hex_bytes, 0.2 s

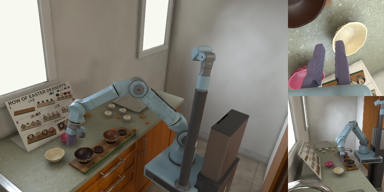R -340 778 979, -22 92 -32, -52 -39 -76, 18. Base. Camera 884, 3 43 90, 100 -7 0

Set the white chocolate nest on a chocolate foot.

79C82C87A81080F7ECBFF800800800
